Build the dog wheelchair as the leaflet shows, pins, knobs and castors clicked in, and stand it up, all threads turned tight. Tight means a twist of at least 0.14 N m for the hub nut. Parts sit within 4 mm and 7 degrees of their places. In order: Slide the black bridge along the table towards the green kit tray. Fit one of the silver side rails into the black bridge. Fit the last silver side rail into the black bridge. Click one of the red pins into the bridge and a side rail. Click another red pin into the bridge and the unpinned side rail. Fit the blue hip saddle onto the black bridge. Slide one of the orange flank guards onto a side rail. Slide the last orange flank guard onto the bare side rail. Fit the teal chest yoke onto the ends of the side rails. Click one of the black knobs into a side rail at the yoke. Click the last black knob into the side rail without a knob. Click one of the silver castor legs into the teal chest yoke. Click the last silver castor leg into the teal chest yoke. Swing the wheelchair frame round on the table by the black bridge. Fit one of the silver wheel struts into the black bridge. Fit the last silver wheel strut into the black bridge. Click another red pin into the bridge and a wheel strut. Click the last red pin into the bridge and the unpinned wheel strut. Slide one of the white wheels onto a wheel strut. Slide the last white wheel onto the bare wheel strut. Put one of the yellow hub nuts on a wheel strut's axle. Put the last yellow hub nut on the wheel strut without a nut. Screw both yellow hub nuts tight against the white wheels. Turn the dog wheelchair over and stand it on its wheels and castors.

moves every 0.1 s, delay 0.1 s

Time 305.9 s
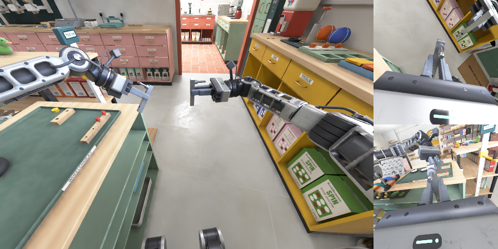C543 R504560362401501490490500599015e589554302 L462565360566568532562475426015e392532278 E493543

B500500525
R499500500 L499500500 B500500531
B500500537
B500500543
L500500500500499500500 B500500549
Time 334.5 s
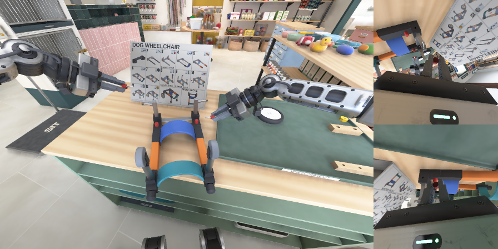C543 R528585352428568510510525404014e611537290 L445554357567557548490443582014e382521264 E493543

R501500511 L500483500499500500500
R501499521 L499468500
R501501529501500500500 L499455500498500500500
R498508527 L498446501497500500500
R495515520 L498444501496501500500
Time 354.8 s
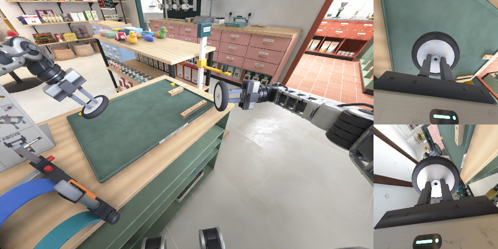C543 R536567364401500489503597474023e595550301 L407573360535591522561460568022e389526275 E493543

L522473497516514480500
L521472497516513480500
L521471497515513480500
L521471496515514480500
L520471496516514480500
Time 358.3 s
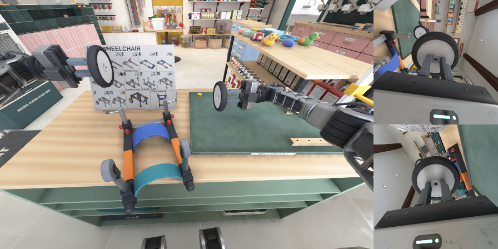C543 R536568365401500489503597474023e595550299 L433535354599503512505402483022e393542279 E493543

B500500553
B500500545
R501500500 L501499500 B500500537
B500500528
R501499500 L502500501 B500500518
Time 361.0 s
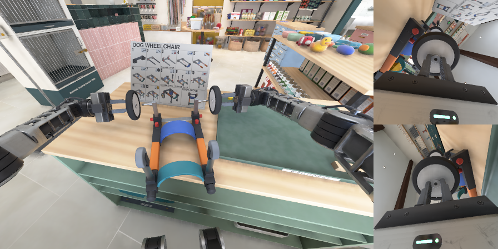C543 R532572366401500489503597474023e590553303 L446573357599500511494413550022e402557281 E493543

R494500500 L508499501
R492500500 L510499501
R492500501 L511499501
R491500500 L511499501
R491500499 L509500501
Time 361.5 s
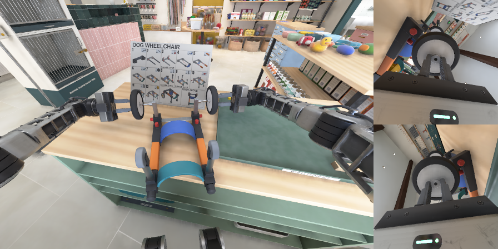C543 R528573366401500489503597474023e589553303 L450572357599500511494413549022e402557281 E493543

R494500499 L506500500
hold
hold
hold
R496499500 L503500501
R492499499 L507500501
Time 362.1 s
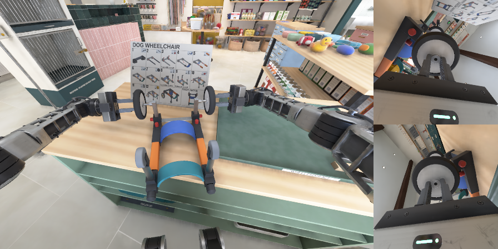C543 R526573366401500489503597474023e589553303 L452572357599500511494413549022e402557281 E493543

R489500499 L511500501
R487500498 L514500501
R486500498 L515500501
R491500499 L509500501
R494500499 L505500501
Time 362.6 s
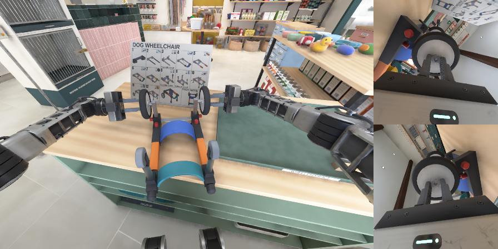C543 R520573365401500489503597474023e589554303 L458572358599500511494413549022e403558281 E493543

hold
R500500500
hold
R500500500500500500526 L501500500501500500515
hold
hold
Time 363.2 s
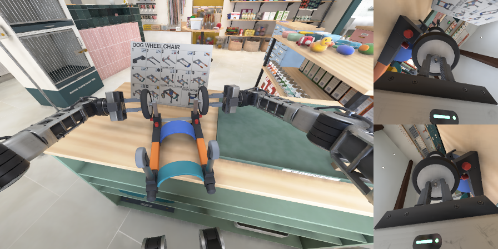C543 R519573365401500489503597474023e588554303 L459572358599500511494413549023e403558281 E493543

hold
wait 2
L500501499
R503500500 L498501499
R507500501 L494501499
R514500502 L487500499
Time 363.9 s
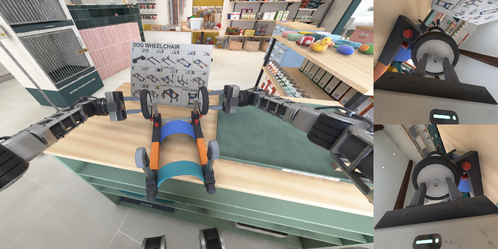C543 R520573365401500489503597474049e589554303 L459572358599500511494413549037e403558281 E493543

R520500502 L480499498500500501500
R532501500500501497500 L475498493504503505500
R542502496498503493500 L473498489509507511500
R552504489496505487500 L477497486513510516500
R557505484495507483500 L482497485516512519500
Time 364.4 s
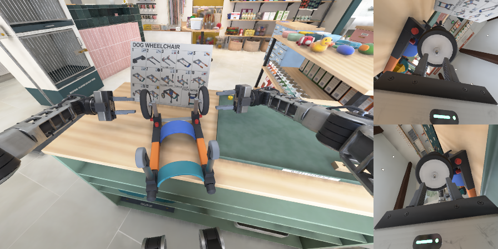C543 R534573365401505491507596473049e594552300 L448572355600507507503410543037e401555281 E493543

R561505482494508480500 L485497484517514520500
R561506481494508480500e537473468 L485497484517514521500
R562506480494508480500 L486497485517514521500
R562506480494507480500 L485496486517513521500
R563506480494507479500 L484496486517513521500
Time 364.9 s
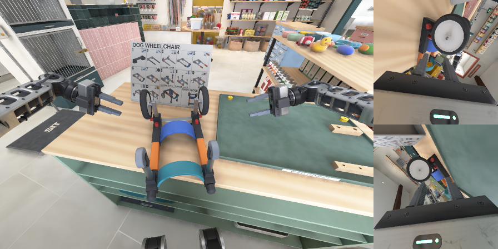C543 R566576355408538503534585460049e616540283 L439570347590543491544411509037e395544280 E493543

R563506480494508479500 L483496487517513520500e485478488
R563506480494508480500 L483496487517514520500
R563505480494508480500 L484495488517514521500
R564504480494508480500 L483495488517513521500
R564504479494508480500 L483495488517513520500
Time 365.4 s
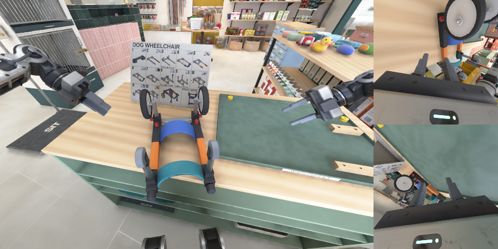C543 R600579345429570509555563445049e624533269 L430568340564577492571437469037e387533273 E493543

R564504479494508479500 L483494489517513520500
R565504480494508479500 L483494490516513521500
R565504480494508480500 L482493490516513521500
R565503479494508480500 L482493490517513520500
R565503479494508479500 L482492490517513520500
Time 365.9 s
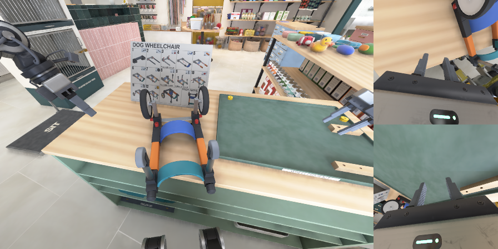C543 R635581333462592509564533430049e627531263 L421565334529595508576482437037e381527263 E493543

R563502479494507480500 L483492491516513520500
R555502483494506483500 L485491492515513519500
R545501486495505485500 L487492493513511517500
R531501491497504489500 L490494495510508512500
R519500495499502493500 L494497497506505507500
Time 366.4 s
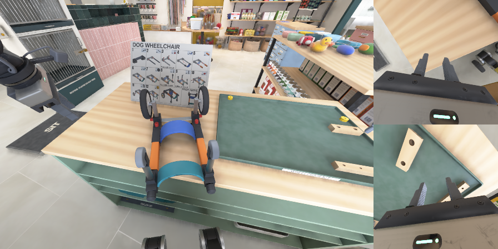C543 R666582323494600501560505420049e627530264 L412560329500594533557527423037e375525252 E493543

R509500498 L497499498503502503500
R503500500500500499500
L500500500
hold
hold
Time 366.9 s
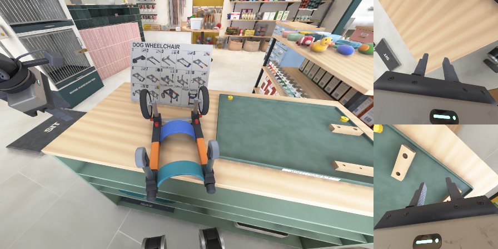C543 R671582321500600500558500419049e626530265 L411560328495592539552536422037e374526249 E493543

B500500506
B500500517
B500500530
R499500501 L499500499 B500500541
R499500501 B500500551
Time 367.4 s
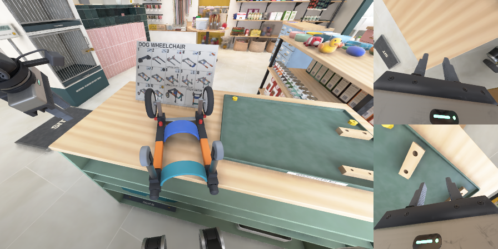C543 R671582322500600500559500419049e626530264 L411560328495592539552535422037e374526249 E493543

R499500501 B500500560
R499500501 B500500567
R499500501 L499500500 B500500573
B500500577
B500500578
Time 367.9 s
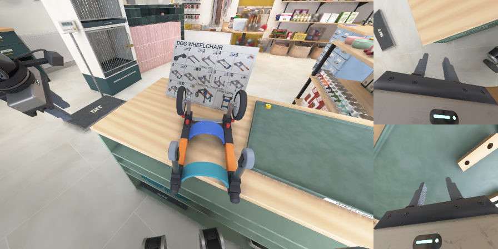C543 R670582322500600500559500419049e625530268 L411559328495592539552535422037e374526245 E493543

L500500499 B500500578
R500500500 B500500575
B500500571
B500500565
B500500557
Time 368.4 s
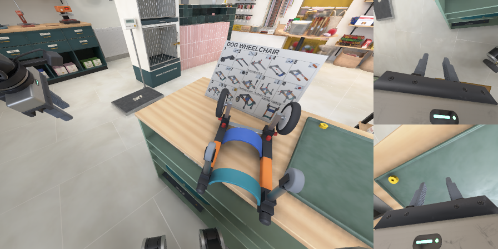C543 R670582322500600500559500419049e626530265 L410559328495592539552535422037e374526248 E493543

R501500499 L501500501 B500500547
B500500537
R501500499 B500500525
R501500499 B500500513
R501500498 L501500501
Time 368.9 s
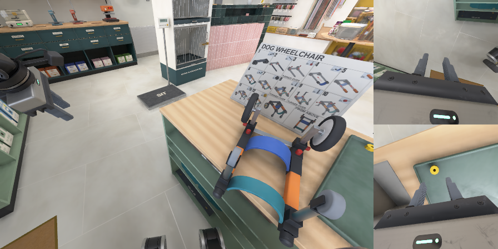C543 R671582322500600500559500419049e626530265 L411559328495592539552535422037e374526249 E493543

hold
hold
hold
R504507501
R509515501
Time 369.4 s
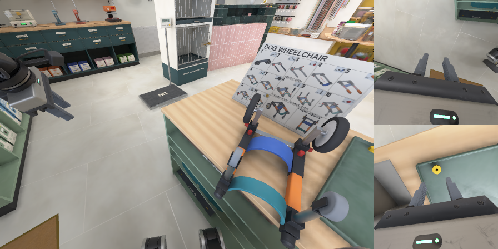C543 R671582321500600500559500419049e626530264 L411559329495592539552535422037e375526249 E493543

R510525502
R508531502
R505530501
R502524500
R500513500
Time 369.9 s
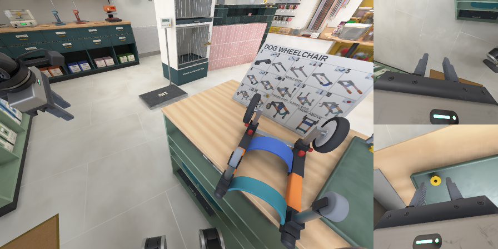C543 R675595322500600500559500419049e623534271 L411559329495592539552535422037e375526249 E493543

R500504501
hold
R500500500
R500500500500500500460 L499500499500500500512
R500500500500500500460 L496498497501498500500
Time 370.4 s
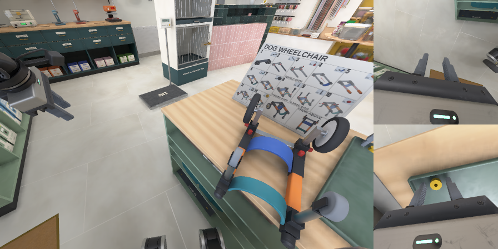C543 R675598322500600500559500419049e623535272 L411559329495592539552535422037e375526249 E493543

R500500500500500500460 L491495493501496500500
R500500500500500500490 L483491485502492501500
R500498499500500500490 L475487478503488502500
R499490499500500500490 L466482471504483503500
R498479499 L460478466505480503500
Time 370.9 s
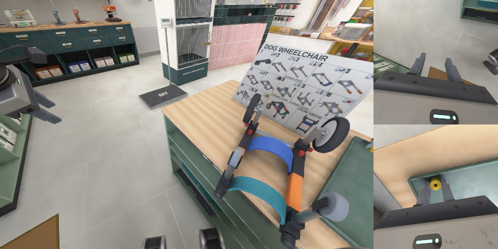C543 R675598322500600500559500419026e623535272 L404556322489591541560539430049e373526241 E493543

R494468499501497501500 L456477462506478503500
R490460499502494502500 L455476461506478503500
R484451501504489503500 L455476460505478503500
R478445503506485504500 L455476460505478503500
R475441503507482505500 L455476460505478503500
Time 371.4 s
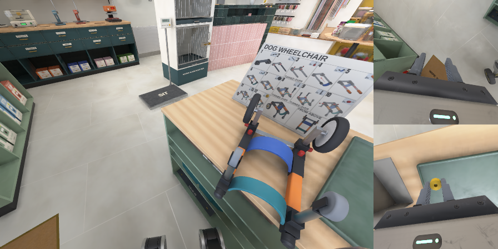C543 R670580322498600504566504425026e626530264 L381543302468585542579548462049e371528221 E493543

R475440502508481505500 L455476460505478503500
R474440503508481505500 L456477461505478503500e505508480
R473442503508481505500 L458478462505479503500e504509484
R471454504509480505500 L466482469504483502500
R470467503510480505500e500493496 L474486476503487502500
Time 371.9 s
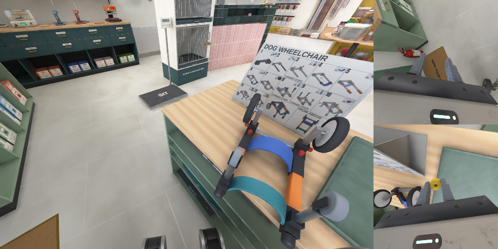C543 R657548323486598516586520452026e627525261 L357531281449579533584554501049e373532208 E493543

R468478503511479505500e502496489 L480489482502490502500
R464484504514476506500 L486492487502493502500
R460491504515474506500 L491496492501496501500
R459495503516474506500
R458496503517475506500
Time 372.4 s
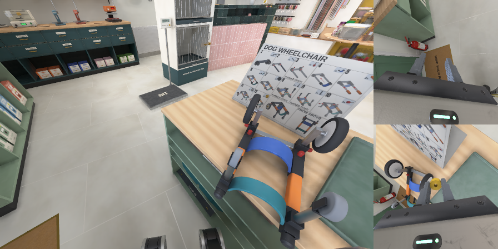C543 R639536325469591528594533497026e629526256 L347526272442577527581556517049e374533205 E493543

R459497503517475506500
R459497503516474506500
R458496503516474506500e501507494
R458496502517475506500e501507495 Le501499500
R458497502518475506500e500506494 L500499500
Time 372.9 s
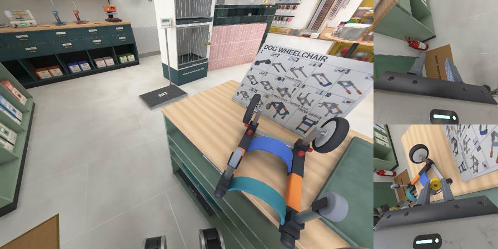C543 R617534326445577533579535550026e630530249 L347526272442577527581556517049e374533205 E493543

R457497501519476507500e500505494
R456498502520478508500e500506495
R456498502521479508500e500506496 Le501501501
R455498502522480508500
R455498501523481509500
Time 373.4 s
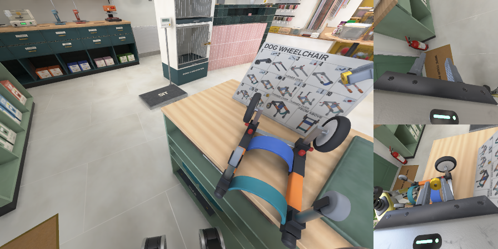C543 R593532327423558529546517587026e630532246 L347525272442577527581556517049e374532205 E493543

R455499501523481510500
R455498501523481510500
R455499501522481509500
R455499500522482509500
R455500500523482510500
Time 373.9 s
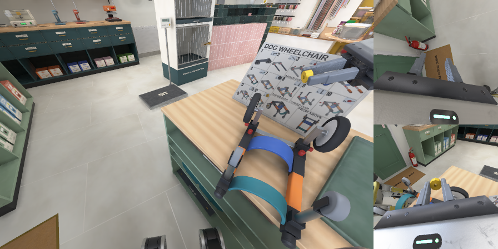C543 R571531327408535519515486598026e630532249 L347525272442577527581556517049e374532205 E493543

R454501499524483511500
R453502499523485513500e493488527
R456502499522487513500e491487529
R462503500519489511500e491489528
R470503500515492509500e491494525
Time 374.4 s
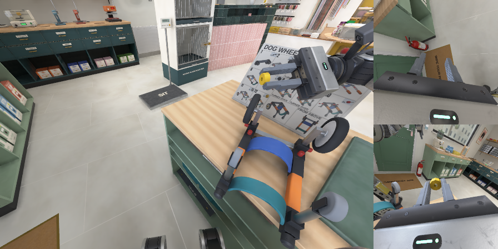C543 R544532326400509497492443582026e627527262 L347526272442577527581556517049e374533204 E493543

R480501500510495507500
R489500500506497504500
R496500500
hold
hold
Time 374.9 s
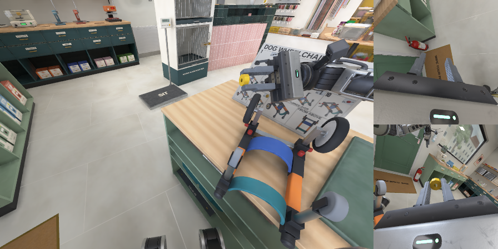C543 R534533326401500488492430571026e624525270 L347526272442577527581556517049e374533204 E493543

hold
hold
B500500498
B500500494
B500500489
B500500485
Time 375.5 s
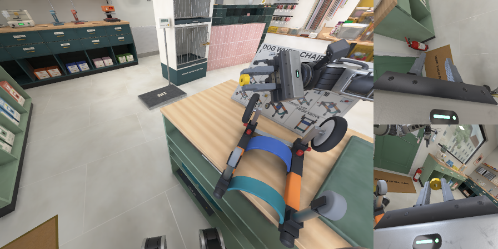C543 R535533326401500488492430571026e624525270 L347526272442577527581556517049e375533204 E493543

B500500481
B500500476
L500500501 B500500471
B500500467
B500500463
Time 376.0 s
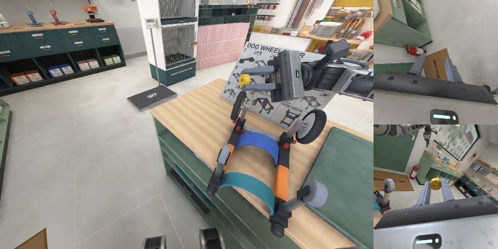C543 R535533326401500488492430571026e623525271 L347526272442577527581556517049e375533203 E493543

B500500459
B500500455
R501500499 B500500451
L501500500 B500500447
B500500444
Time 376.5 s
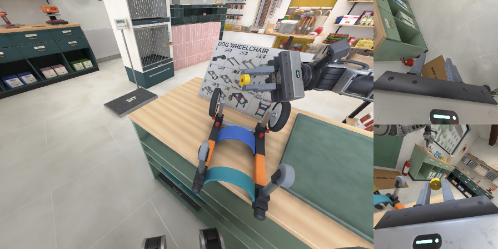C543 R535533326401500489492430571026e623525272 L347526272442577527581556517049e375533202 E493543

B500500441
L500500501 B500500437
B500500433
B500500431
B500500428
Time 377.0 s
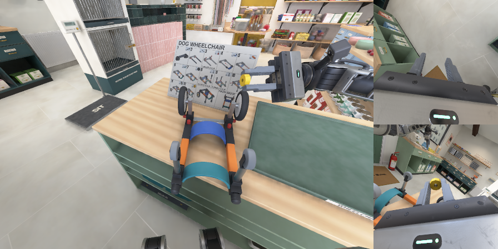C543 R535533326401500488492430571026e623525273 L348526272442577527581556517049e375532201 E493543

B500500426
B500500423
B500500421
B500500419
B500500417
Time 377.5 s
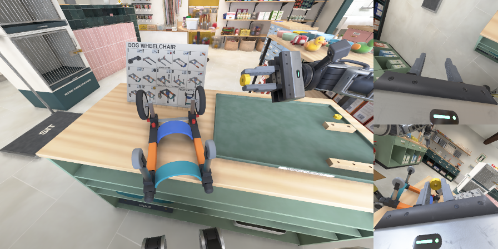C543 R535533326401500489492430571026e623525273 L347526272442577527581556517049e375532201 E493543

B500500416
B500500414
B500500413
B500500413
B500500413
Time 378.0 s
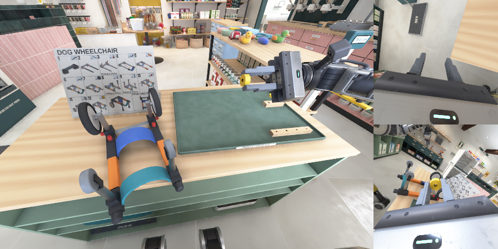C543 R535533326401500489492430571026e623525273 L347526272442577527581556517049e375532200 E493543

R500500500 B500500412
B500500411
B500500412
B500500412
L500500500 B500500413
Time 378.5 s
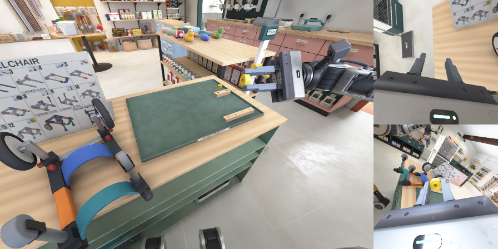C543 R535533326401500489492430571026e623525273 L347526272442577527581556517049e375532201 E493543

B500500414
B500500415
R500500500 B500500416
B500500418
B500500419
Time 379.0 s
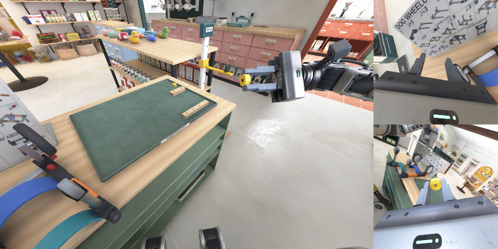C543 R535533326401500488492430571026e623525273 L347526272442577527581556517049e375532201 E493543

B500500421
B500500424
B500500427
B500500429
B500500431
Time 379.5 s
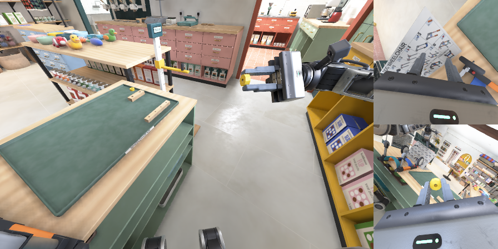C543 R535533326401500489492430571026e623525273 L347526272442577527581556517049e375532201 E493543

B500500434
B500500438
B500500441
L500500499 B500500445
B500500448
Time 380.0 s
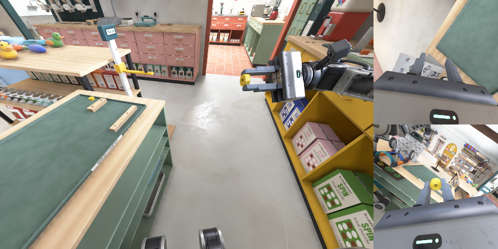C543 R535533326401500488492430571026e623525272 L347526272442577527581556517049e375532202 E493543

R499500500 B500500452
B500500456
B500500460
B500500464
B500500468
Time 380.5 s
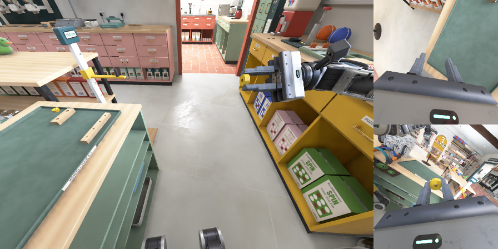C543 R535533326401500488492430571026e623525271 L348526272442577527581556517049e375533203 E493543

L499500499 B500500473
B500500477
B500500482
R499500500 L500500499 B500500486
B500500491
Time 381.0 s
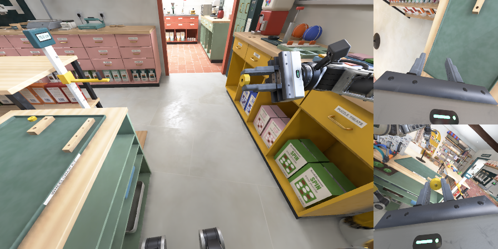C543 R535533326401500488492430571026e624525270 L347526272442577527581556517049e374533204 E493543

B500500495
B505500499
B518500500
B534500500
B543500500
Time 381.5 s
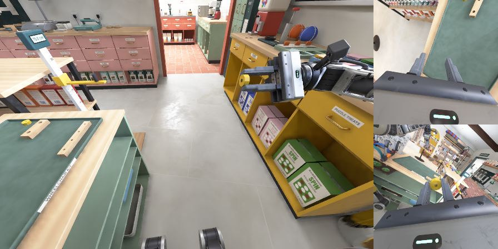C543 R534533326401500489492430571026e624525268 L347525272442576527581556518049e375533203 E493543

B542500500
B530500500
B513500500
B502500500
hold
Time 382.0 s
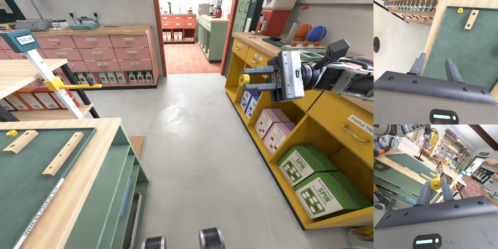C543 R534533326401500488492430571026e624525270 L347526272442577527581556517049e374533204 E493543

B501500500
B503500500
B505500500
B505500500
B506500500
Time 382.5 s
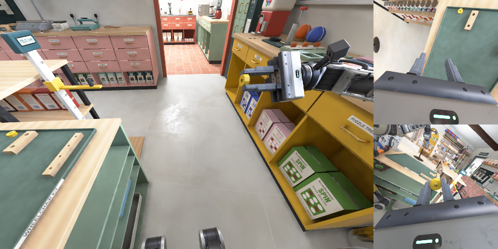C543 R534533326401500488492430571026e624525269 L347526272442577527581556517049e374533204 E493543

B507500500
B508500500
B508500500
B509500500
B509500500
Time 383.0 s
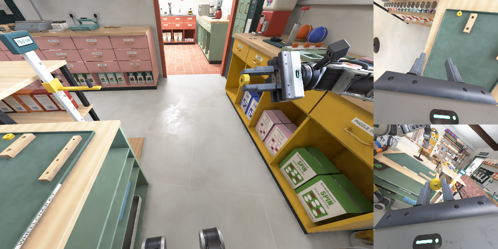C543 R534533326401500488492430571026e624525269 L347526272442577527581556517049e375533204 E493543

B510500500
B510500500
B511500500
B511500500
B511500500
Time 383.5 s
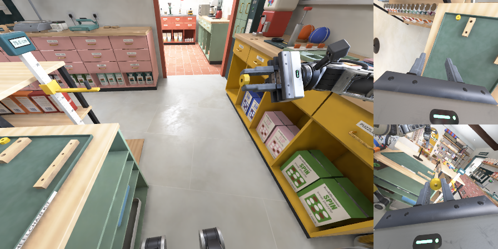C543 R534533326401500488492430571026e624525270 L347526272442577527581556517049e374533204 E493543

B510500500
B510500500
B511500500
B511500500
B511500500
